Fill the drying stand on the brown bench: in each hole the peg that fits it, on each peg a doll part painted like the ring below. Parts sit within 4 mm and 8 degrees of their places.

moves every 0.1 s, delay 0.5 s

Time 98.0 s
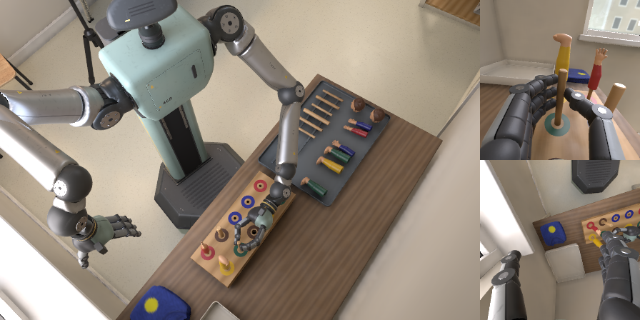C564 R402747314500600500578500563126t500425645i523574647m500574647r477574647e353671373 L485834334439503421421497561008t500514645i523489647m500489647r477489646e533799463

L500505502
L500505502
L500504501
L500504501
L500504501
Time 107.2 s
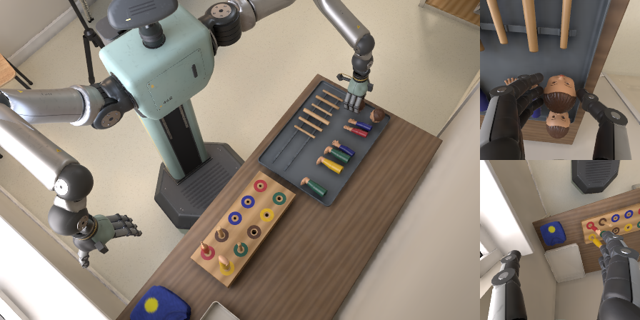C564 R403747315500600500578500563126t500425645i523574647m500574647r477574647e353671373 L607850482511598485562505578052t500536645i523467647m500466647r477467647e551742537

Li500506500m500500501r500501500
Li500506500
Lt500500501i500506500
Li500501499r500501499
Lt500494499i500502499m500503499r500504499
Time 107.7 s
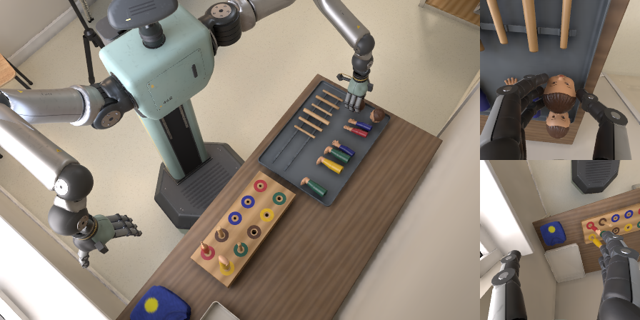C564 R403747315500600500578500563126t500425645i523574647m500574647r477574647e353671373 L607850482511598485562505578052t500536645i523475647m500466646r477473647e551742537

Lt500488498i500504499m500506499r500507499
Lt500484497i500507498m500508499r500508499
L499498500t500486497m500506499r500508498
L499495500t500485497i500508498m500507499r500510498
L499492500
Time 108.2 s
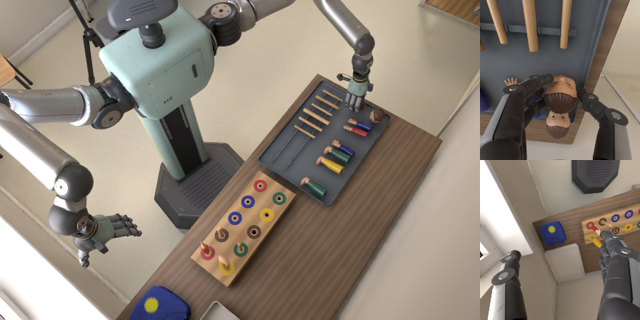C564 R403747315500600500578500563126t500425645i523574647m500574647r477574647e353671373 L607850482511598485562505578053t500537645i523481647m500466647r477474646e551742537

L499487500
L499484500m500507499
L499489500
hold
hold
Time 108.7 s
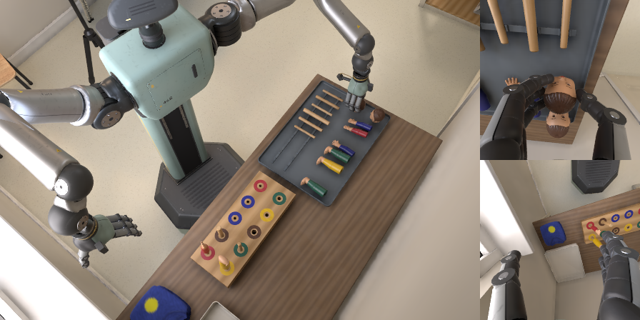C564 R403747315500600500578500563126t500425645i523574647m500574647r477574647e353671373 L607848482511598485562505578047t500534645i523482647m500469646r477474647e551742537

L499499500
L497498499
L490492492500503500500
L481486483500507500500
L472482474500510500500
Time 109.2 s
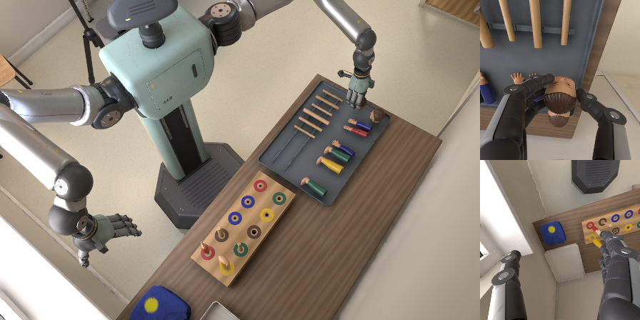C564 R403747315500600500578500563126t500425645i523574647m500574647r477574647e353671373 L607844482511598485562505578047t500534645i523482647m500469647r477474647e550741538

L466481467500511500500
L463483464500512500500
L463484463500512501500
L462485463501512501500
L461487463501513500500e512493482
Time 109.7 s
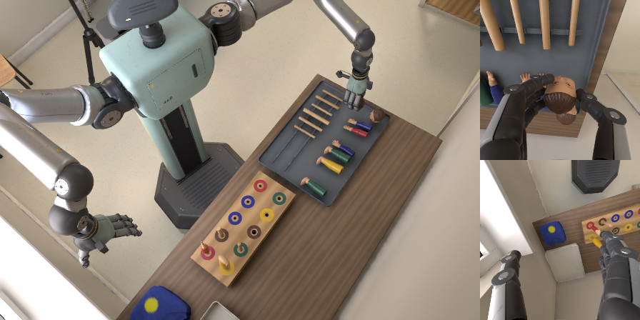C564 R403747315500600500578500563126t500425645i523574647m500574647r477574647e353671373 L600840475509598484569505572047t500534645i523482647m500469647r477474647e549741540

Re500499498 L460488463500513500500e513491479
L461488463500512501500e513491475
L462488464500511501500e514492472
L462489464500512501500e514491467
L461489463500513500500
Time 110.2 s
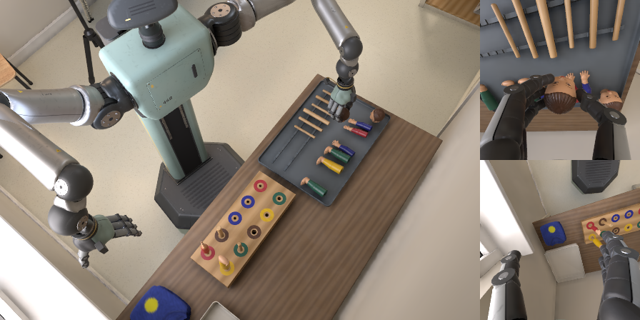C564 R403747315500600500578500563126t500425645i523574647m500574647r477574647e353671373 L579832456506598484584504554047t500534645i523482647m500469647r477474647e553739534

L461489464500512500500
L461489463500512501500
L461490463500512501500
L461491464500512500500e507488451
L461491464500512500500e504488449
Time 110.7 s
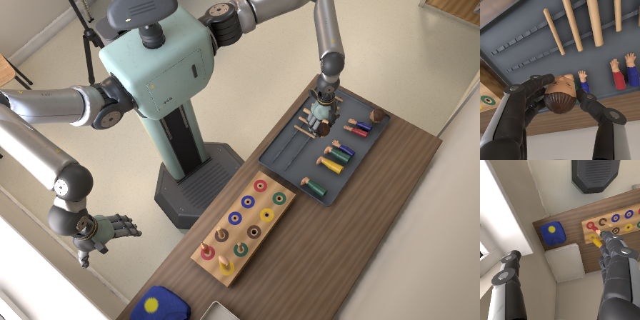C564 R403747315500600500578500563126t500425645i523574647m500574647r477574647e353671373 L559826438502599483593505536047t500534645i523482647m500469647r477474647e560734518

L462490464500512501500e500490448
L462491463500512501500e497492447
L462491463499512500500e494492449
L462491464499512500500e489492448
L462491463500512500500
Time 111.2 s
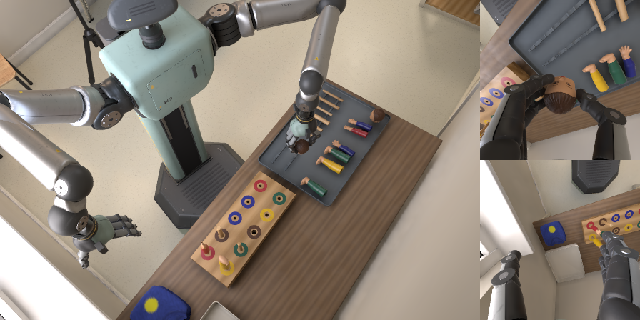C564 R402747315500600500578500563126t500425645i523574647m500574647r477574647e353671373 L535821416497599484599504512047t500534645i523482647m500469647r477474647e563728492

L463492463500512500500
L461493463500512501500
L461493463500512501500
L462493463500512500500e474494455
L462493462499512500500e470493456
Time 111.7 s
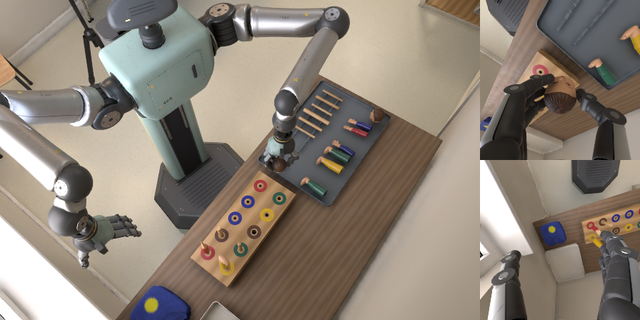C564 R402747314500600500578500563126t500425645i523574647m500574647r477574647e353671373 L514816396494599485599505489047t500534645i523482647m500469647r477474647e558723464

L464494463499512500500e469496460
L464495462500512500500e466498461
L464496461500512500500e462498462
L465498461499512501500
L469500465499511501500
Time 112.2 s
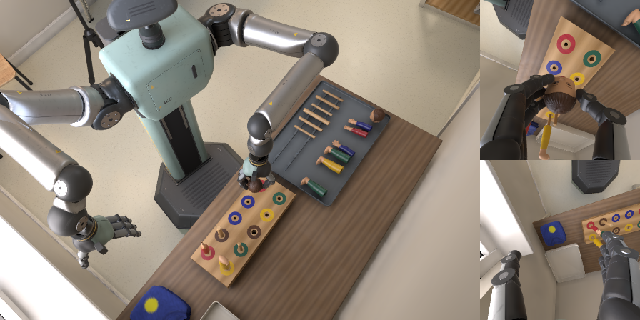C564 R402747314500600500578500563126t500425645i523574647m500574647r477574647e353671373 L492813375490599488594505467047t500534645i523482647m500469647r477474647e543721438

L475501472499509500500
L482501479499508500500
L489501486500505500500
L494500493
L497500498499501500500
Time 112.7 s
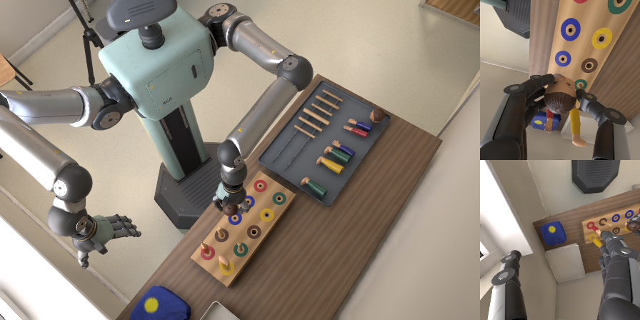C564 R402748314500600500578500563126t500425645i523574647m500574647r477574647e353671373 L472812355487599491584506447047t500534645i523482647m500469647r477474647e523720420

hold
hold
hold
hold
hold
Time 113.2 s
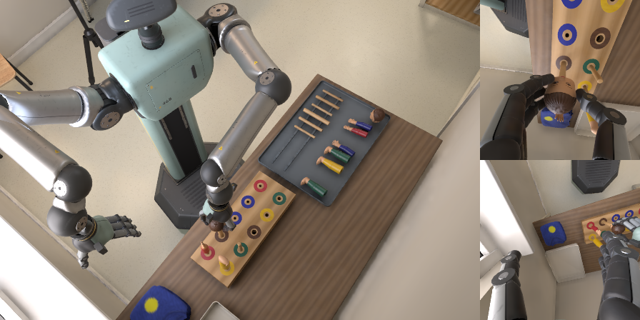C564 R402747314500600500578500563126t500425645i523574647m500574647r477574647e353671373 L465812347486599492580506440047t500534645i523482647m500469647r477474647e513721414

hold
L501500503
hold
L501499503
hold
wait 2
